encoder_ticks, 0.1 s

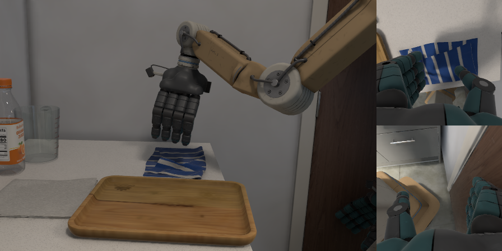R joints -24 8 65 80 -34 -15, 230 -227 621, 51 42 -75, 61 -79 -3, 156, tips 0 -96 181, 43 93 184, 14 93 184, -14 93 184, -43 93 184. L joints 33 19 83 12 -110 127, 588 336 1004, 10 13 -99, 54 -84 -5, 82, tips 0 55 181, 43 -52 183, 14 -52 183, -14 -52 183, -43 -52 183. Torso joints 672. Camera -154 1108 1245, 65 -73 -21, -74 -67 3
1778,2137,2787,2963,1657,1873,156,0,-96,181,43,93,184,14,93,184,-14,93,184,-43,93,184,2426,2266,2997,2189,794,3494,82,0,55,181,43,-52,183,14,-52,183,-14,-52,183,-43,-52,183,672

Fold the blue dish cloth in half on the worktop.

1779,2137,2787,2961,1658,1874,156,0,-96,181,43,93,184,14,93,184,-14,93,184,-43,93,184,2403,2325,3016,2302,795,3564,88,0,60,181,43,-56,183,14,-56,183,-14,-56,183,-43,-56,183,672
